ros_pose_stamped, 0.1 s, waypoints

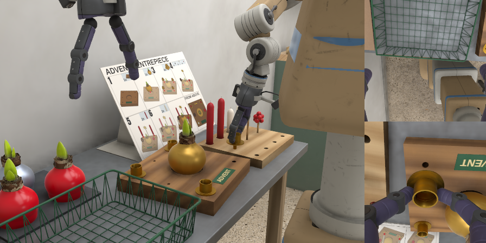R 305 -265 111, 26 1 -97, -1 100 1, 24, tips 0 -20 146, 0 20 146. L 372 172 337, 0 0 -100, 0 -100 0, 126, tips 0 75 146, 0 -74 147. Base. Camera -11 650 464, 44 -84 -31, -89 -46 0
right_pose: {position: {x: 0.3051, y: -0.2645, z: 0.1108}, orientation: {x: -0.003, y: 0.991, z: 0.003, w: 0.132}}
right_gripper: {position: 0.0237}
right_thumb: {thumb_x: 0.0000, thumb_y: -0.0204, thumb_z: 0.1458}
right_index: {index_x: 0.0000, index_y: 0.0200, index_z: 0.1461}
left_pose: {position: {x: 0.3719, y: 0.1716, z: 0.3370}, orientation: {x: -1.000, y: 0.000, z: 0.001, w: 0.000}}
left_gripper: {position: 0.1261}
left_thumb: {thumb_x: 0.0000, thumb_y: 0.0746, thumb_z: 0.1460}
left_index: {index_x: 0.0000, index_y: -0.0740, index_z: 0.1466}
base: {forward: 0.0000, left: 0.0000, turn_left: 0.000}

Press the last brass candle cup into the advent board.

right_pose: {position: {x: 0.3051, y: -0.2645, z: 0.0809}, orientation: {x: -0.003, y: 0.991, z: 0.003, w: 0.132}}
right_gripper: {position: 0.0079}
right_thumb: {thumb_x: 0.0000, thumb_y: -0.0094, thumb_z: 0.1418}
right_index: {index_x: 0.0000, index_y: 0.0068, index_z: 0.1418}
left_pose: {position: {x: 0.3720, y: 0.1719, z: 0.3373}, orientation: {x: -1.000, y: 0.000, z: 0.001, w: 0.000}}
base: {forward: -0.0002, left: 0.0001, turn_left: -0.001}
